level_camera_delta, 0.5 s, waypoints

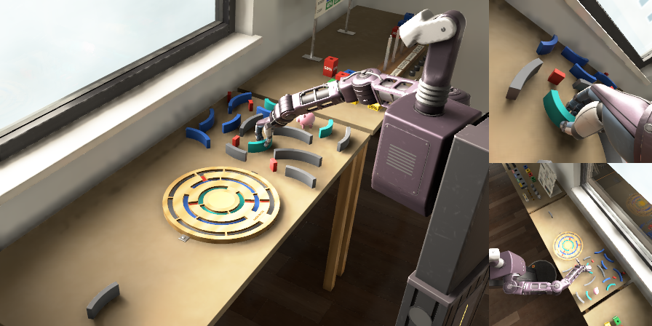R 100 1016 1612, 0 100 0, -61 0 79, 10, tips 13 28 104, 20 50 105, 5 50 105, -8 34 53, -16 30 49. Base. Camera 1847, 2 56 82, 100 -3 0

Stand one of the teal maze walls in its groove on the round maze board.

R504456500501498500490t501514495i499494498m500493497r500500500l500500500
